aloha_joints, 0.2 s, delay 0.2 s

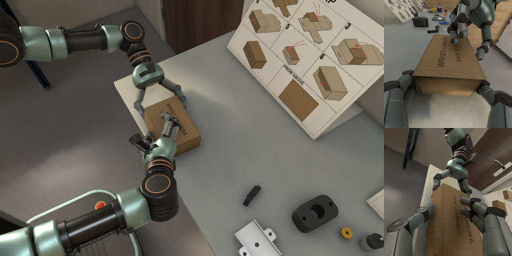R joints -8 -5 90 63 -68 -41, 437 -7 867, 31 86 -40, 80 -1 60, 48, tips 0 -35 146, 12 30 147, -12 31 147. L joints 15 3 58 65 -83 -15, 479 56 826, 1 -88 -47, -100 -1 0, 88, tips 0 52 145, 12 -53 146, -12 -53 147. Torso joints 809. Base. Camera 340 -396 1500, 23 47 -85, 89 -46 -1
[0.260, 0.047, 1.019, 1.140, -1.447, -0.270, 0.70, 0.000, 0.052, 0.145, 0.012, -0.053, 0.146, -0.012, -0.053, 0.147, -0.145, -0.083, 1.571, 1.098, -1.192, -0.710, 0.38, 0.000, -0.035, 0.146, 0.012, 0.030, 0.147, -0.012, 0.031, 0.147, 0.809, 0.000, 0.000, 0.000]

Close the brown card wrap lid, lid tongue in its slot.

[0.260, 0.048, 1.019, 1.141, -1.450, -0.271, 0.58, 0.000, 0.038, 0.145, 0.012, -0.045, 0.147, -0.012, -0.038, 0.148, -0.142, -0.085, 1.589, 1.089, -1.205, -0.685, 0.36, 0.000, -0.031, 0.146, 0.012, 0.030, 0.146, -0.012, 0.030, 0.147, 0.809, 0.000, 0.000, 0.000]
